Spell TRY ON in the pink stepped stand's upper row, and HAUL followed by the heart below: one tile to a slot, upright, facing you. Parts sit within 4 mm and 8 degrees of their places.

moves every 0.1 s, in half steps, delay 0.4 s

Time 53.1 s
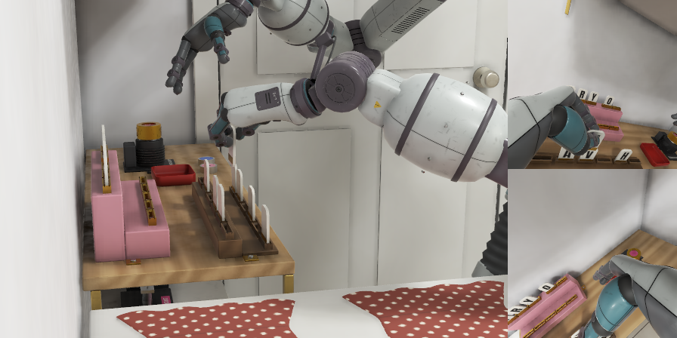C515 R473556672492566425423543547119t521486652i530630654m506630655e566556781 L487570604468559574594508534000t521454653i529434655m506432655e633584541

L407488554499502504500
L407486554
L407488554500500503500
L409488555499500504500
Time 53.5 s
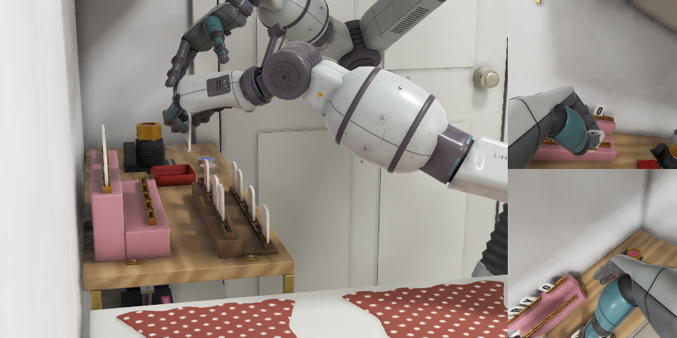C515 R473556672492566425423543546119t521486652i530630654m506630655e566556781 L467566616468559574594511532000t521454653i529434655m506432655e612585552

L409490552499500504500
L416504548499500504500
L424522540
L449536525
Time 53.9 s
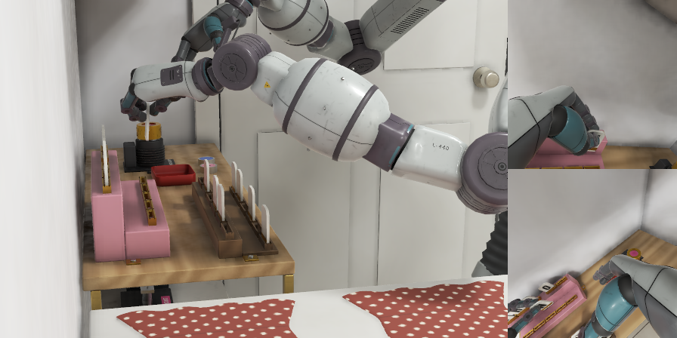C515 R473556672492566425423543547119t521486652i530630654m506630655e566556781 L447563628468558575594513530000t521454653i529434655m506432655e592582563

L473536509
L490526501
hold
hold
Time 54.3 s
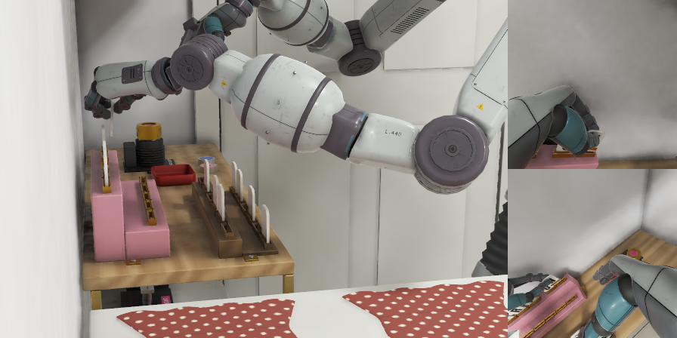C515 R472556672492566425423543546119t521486652i530630654m506630655e566556781 L431566637468558575595514529000t521454653i529434655m506432655e579577572

hold
hold
hold
L499504499501498499500
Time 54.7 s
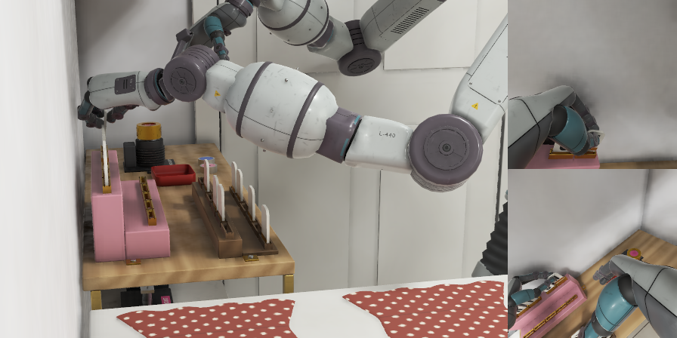C515 R473556672492565425423543546119t521486652i530630654m506630655e566556781 L430569637467558574594515530000t521454653i529434655m506432655e579578573

L499506499504496499500
L497512500503496497500
L497516500e503502500
L500514500500492497500e504504501
L500512500501484496500e510510510
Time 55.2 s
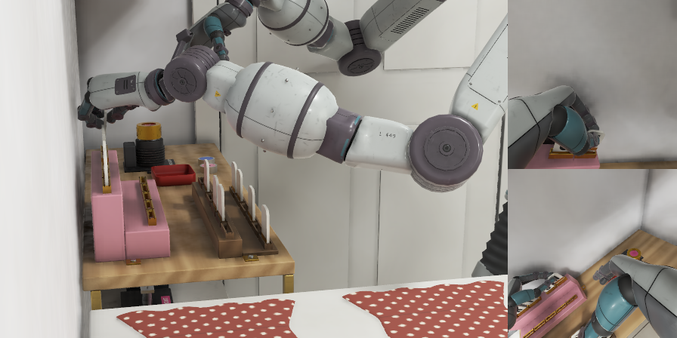C515 R473556672492565425423543546119t521486652i530630654m506630655e566556781 L429569637467558575594514531000t521454653i529434655m506432655e579578574

L503510503501478496500e512514521
L503510503500474494500e514516526
L501508504500482497500e508510520
L500502503
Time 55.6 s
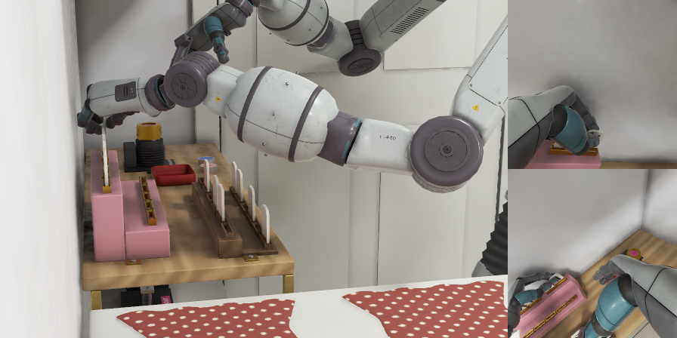C515 R473556672492565425423544546119t521486652i530630654m506630655e566557781 L429572637464558574593512536000t521454653i529434655m506432655e580579575

hold
Lt503486496m500507497
Lt502490497i500507497m500505497
Lt501497499i500502499m500502499
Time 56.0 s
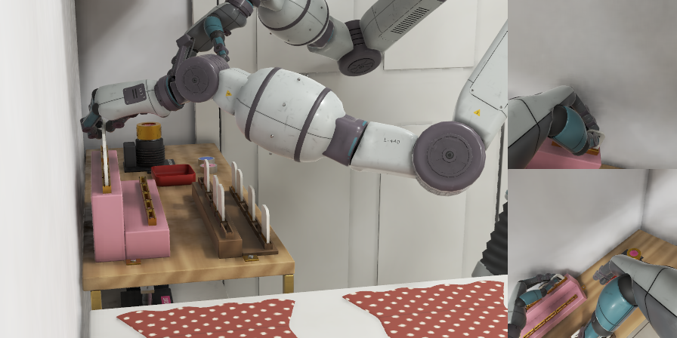C515 R473556672492565425423543546119t521486652i530630654m506630655e566556781 L429573637456558569587509549001t521454653i529434655m506431655e582581579

Lt500501500i500499500m501500500
Lm500499500
Lt500501500i500499500m500499500
Lt500501500m500499500
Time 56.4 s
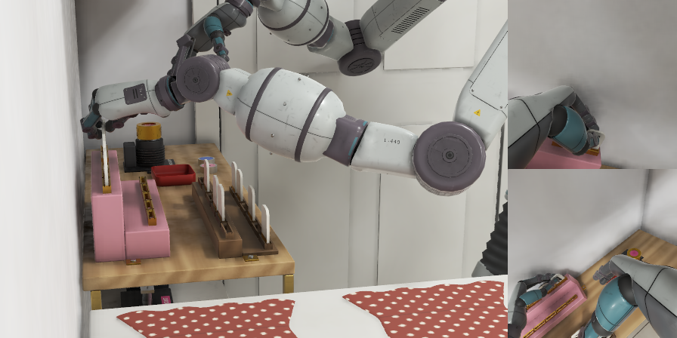C515 R473556672492565425423543546119t521486652i530630654m506630655e566556781 L429573637456558568587509549001t521454653i529434655m506430655e582581579

Lt500503500i500497500m500497500
Lt500507500i500492500m500493500
Li500492500m500494499
Lt501503500m500497499
Lt501500500
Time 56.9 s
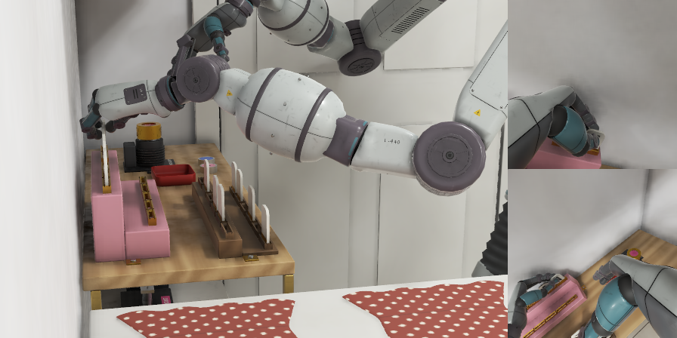C515 R473556672492565425423543546119t521486652i530630654m506630655e566556781 L429574637456558568587509549005t521456653i529432655m506428656e582581579

hold
L500498500t500499500
L500482497e492490480
L500464494e485478462
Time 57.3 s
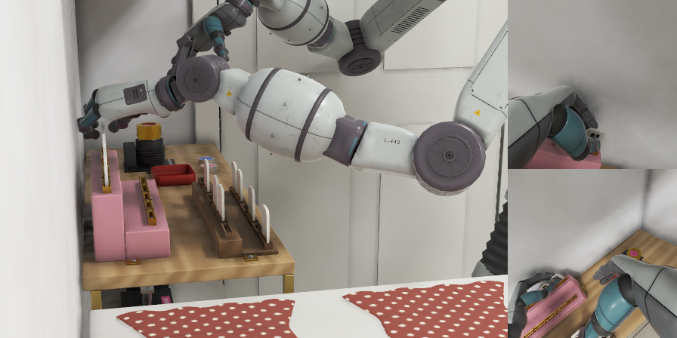C515 R473556672492565425423543546119t521486652i530630654m506630655e566556781 L429574637456558568587509549018t521461653i529424655m506423655e582581579

L506448492e485478464
L517444492t500502500i500498500m500499500e493486473
L543476492499504499500
L567510491496506499500
L584536489496508496500
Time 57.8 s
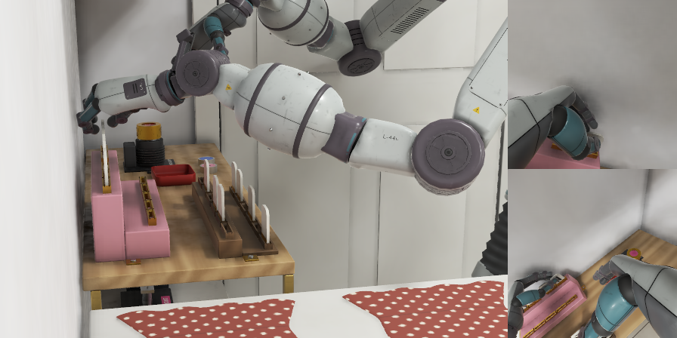C515 R473556672492565425423543546119t521486652i530630654m506630655e566556781 L429568636456558568587509549017t521461653i529424655m506423655e580578573

L586538489497510497500
L586540489496510499500e572516450
L586542489496510499500e572514450
L588540490497510497500e573510455
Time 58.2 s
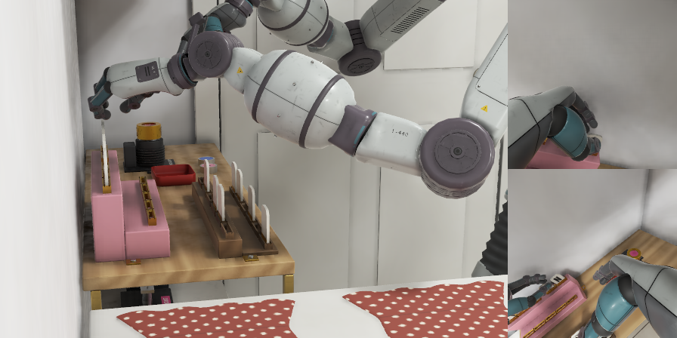C515 R473556672492565425423544546119t521486652i530630654m506630655e566556781 L440566634458560568588509547020t521463653i529422655m506422655e589581567

L586542492496508496500e574508456
L581536492497508497500
L575538491497508497500
L558528494497508497500
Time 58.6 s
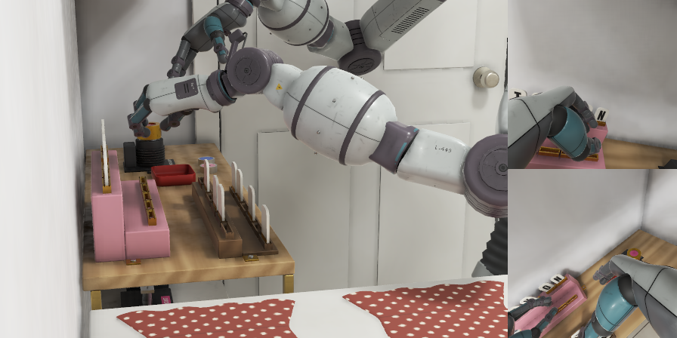C515 R473556672492565425423544546119t521486652i530630654m506630655e566557781 L459575632463563568591510541021t521463653i529422655m506422655e605585557

L538518496
L517508497
hold
L500500500
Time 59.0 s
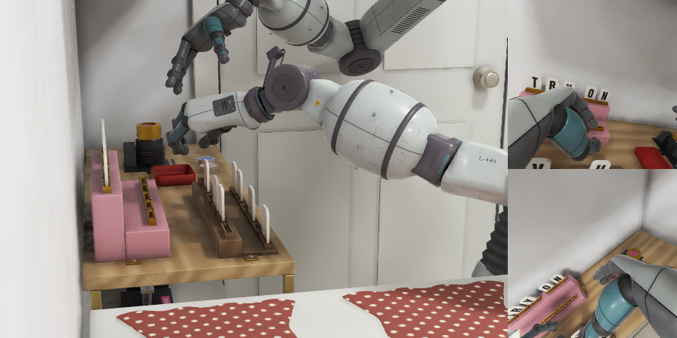C515 R473556672492565425423544546119t521486652i530630654m506630655e566556781 L476583630467565568593509536021t521463653i529422655m506422655e619586550

hold
L500504503
L497516514
L495528527
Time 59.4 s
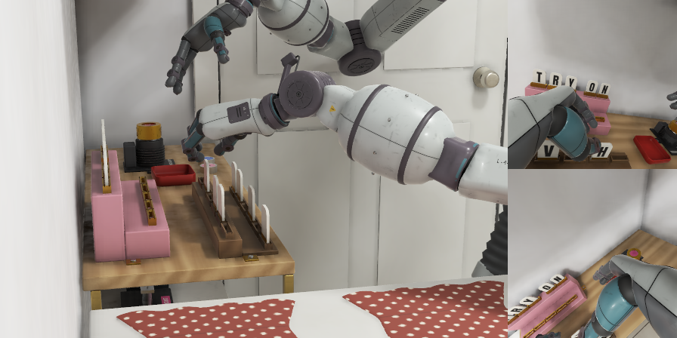C515 R473556672492565425423543546119t521486652i530630654m506630655e566556781 L480584629468566569593509535021t521463653i529422655m506422655e621586549

L495536532
L494536531t500498500i500503500m500502500
L495530521i500502500m500501500
L498524516t501494499i500504499m500502499
